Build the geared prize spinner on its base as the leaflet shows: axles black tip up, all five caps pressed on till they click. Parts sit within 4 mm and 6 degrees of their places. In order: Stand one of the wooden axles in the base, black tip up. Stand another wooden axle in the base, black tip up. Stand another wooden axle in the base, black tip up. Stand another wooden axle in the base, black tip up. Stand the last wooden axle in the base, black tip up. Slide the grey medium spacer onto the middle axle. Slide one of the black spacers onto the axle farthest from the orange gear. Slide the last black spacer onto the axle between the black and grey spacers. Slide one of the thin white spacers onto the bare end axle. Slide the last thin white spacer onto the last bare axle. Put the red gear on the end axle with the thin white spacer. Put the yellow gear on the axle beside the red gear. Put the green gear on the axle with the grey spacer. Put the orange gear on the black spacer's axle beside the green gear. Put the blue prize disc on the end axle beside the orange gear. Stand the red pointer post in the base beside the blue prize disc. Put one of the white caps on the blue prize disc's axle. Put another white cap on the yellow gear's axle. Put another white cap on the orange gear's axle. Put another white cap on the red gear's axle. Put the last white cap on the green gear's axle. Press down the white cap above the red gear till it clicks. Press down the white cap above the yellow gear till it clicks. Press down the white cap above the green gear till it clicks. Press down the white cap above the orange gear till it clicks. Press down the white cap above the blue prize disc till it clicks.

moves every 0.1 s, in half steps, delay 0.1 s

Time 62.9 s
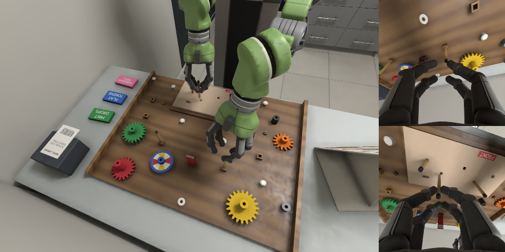C557 R497618364497597474599500488004t518484647i518504648m482506647r482494647e493583453 L510616300477595477572501430018t518517647i518483647m482484647r482516647e561588376

hold
Le506484511
Le506482511
hold
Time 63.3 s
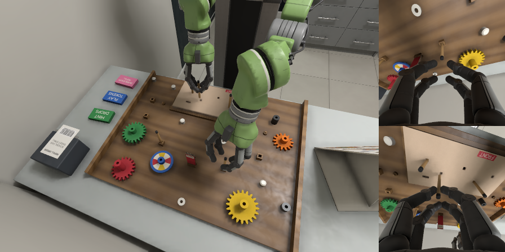C557 R498618364497597474599500488004t518484647i518504648m482506647r482494647e493583453 L510618297476594476572500430018t518517647i518483647m482484647r482516647e561587375

hold
hold
hold
R506508501498500501500 L500512503
R511514502 L500528503
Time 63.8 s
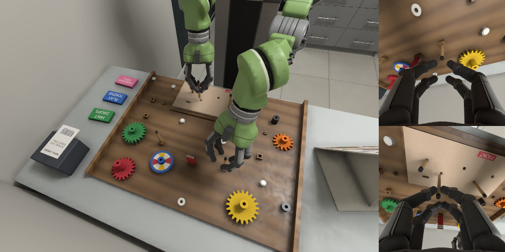C557 R497618364497597474599500488004t518484647i518504648m482506647r482494647e493583453 L510618297476594476572500430018t518517647i518483647m482484647r482516647e561586375

R510512503 L500538503
R504508502 L501536502
R501506502 L501526502
R501506502 L501516502
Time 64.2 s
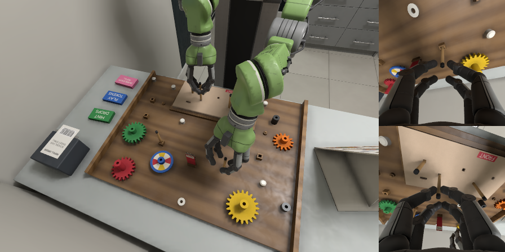C557 R499621364496596474599501488004t518484647i518504648m482506647r482494647e493584454 L510625297476594476572500430018t518517647i518483647m482484647r482516647e562588376

R501508502
R501510502
hold
L501500502
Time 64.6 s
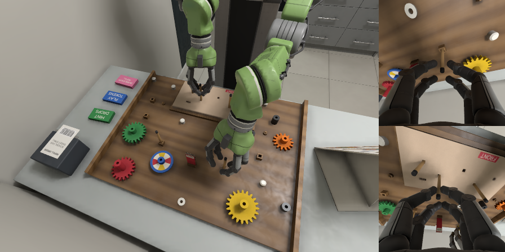C557 R499622364497596474599500488004t518484646i518504647m482506647r482494647e493585454 L510627297476594476572500430018t518517647i518483647m482484647r482516647e562589377

hold
hold
R500492500
R498484501e501500494
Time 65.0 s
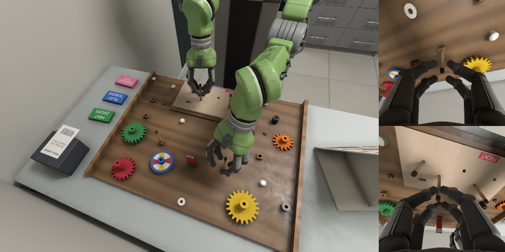C557 R499623364496596474599500488003t518484646i518504647m482506647r482494647e493585454 L510627297476594476572500430018t518517647i518483647m482484647r482516647e562589377

R500480503e501500494
R501482502
hold
hold
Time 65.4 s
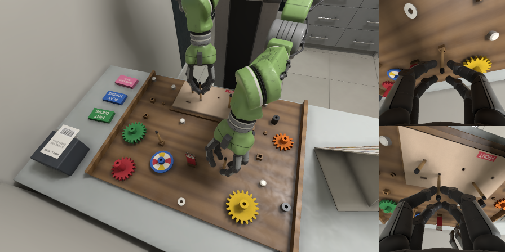C557 R499620364496596474599500488003t518484646i518504647m482506647r482494647e493585453 L510627297476594476572500430018t518517647i518483647m482484647r482516647e562589377

L501498502
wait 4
R501506504497500500500 Lt500494500i500506500m500506500r500494500
R499516506496500498500
R498520504 Lt500494500i500506500m500506500r500494500
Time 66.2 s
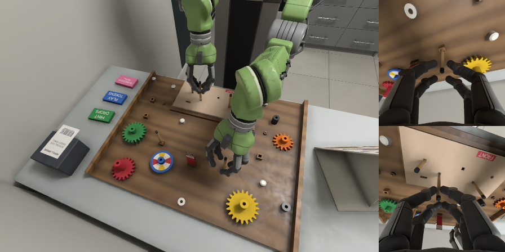C557 R499620364497596473599500488003t518484646i518504647m482506647r482494647e493585454 L510627297476594476572500430016t518516647i518484647m482485647r482515647e562589377

R500520503499500498500 Lt500494500i500506500m500506500r500494500
R501512502 Lt500494500i500506500m500506500r500494500
Lt500498499i500503499m500502499r500498499
Lt500497498i500506497m500504498r500497498
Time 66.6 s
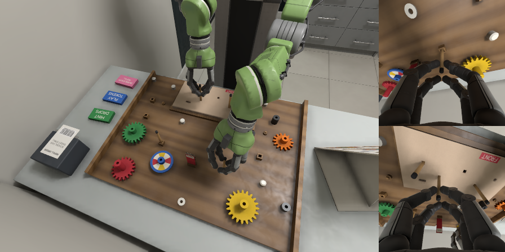C557 R499624365498596472599499488003t518484646i518504647m482506647r482494647e493587456 L510627297476594476572500430005t518509648i518489648m482492647r482508647e562589377

hold
hold
hold
hold
R501510502
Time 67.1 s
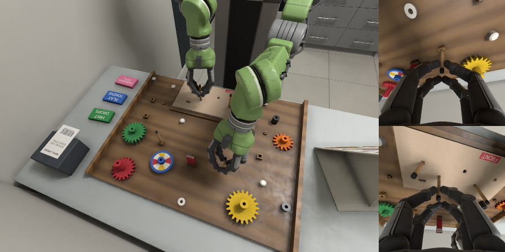C557 R499624365498596472599499488003t518484646i518504647m482506647r482494647e493587456 L510627297476594476572500430005t518510647i518490647m482493646r482507646e562589377

R501520502
R501518502
hold
hold
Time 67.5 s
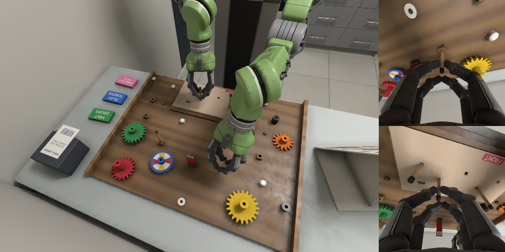C557 R499627365498596472599499488003t518484646i518504647m482506647r482494647e493588456 L510627297476594476572500430005t518510647i518490647m482493646r482507646e562589377

R501500502t500502500i500495498m500494498r500505498 L501472502
R501502502t500501500i500498499m500498499r500502499 L502442506
Rt500499500i500501500m500501500r500499500 L508412524498504501500
R501496502i500502500m500501500r500499500 L520404550500510500500
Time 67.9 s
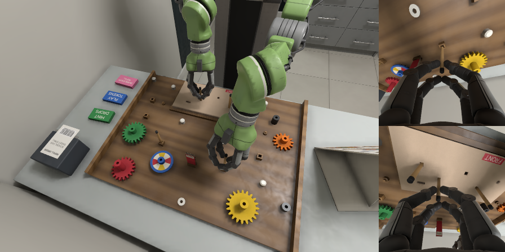C557 R499627365498596472599499488004t518484647i518504647m482506648r482493647e493588456 L510620298476594476572500430005t518510647i518490647m482493646r482507646e562587376

R501472502t500498500i500502500m500502500r500498500 L534422585500518500500
R501446502t500497500i500503500m500502500r500498500 L547454615502522499500
R498432501t500495500i500506500m500506500r500494500e500488490 L552490631502526499500e554516595
R492432493t500497499i500511499m500509499r500492499e502476473 L553512636502528499500e535508559
